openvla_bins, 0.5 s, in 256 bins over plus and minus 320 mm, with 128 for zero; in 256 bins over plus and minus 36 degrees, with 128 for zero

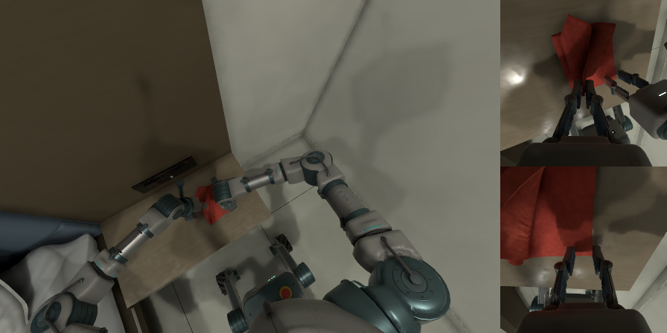R -92 170 879, 0 37 93, 79 -57 22, 30. L -198 166 817, 23 18 96, 92 -36 -15, 6. Base. Camera 1284, 0 -36 -93

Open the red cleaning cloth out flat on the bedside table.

126 129 131 130 127 129 81 128 128 128 128 128 128 20 128 128 128
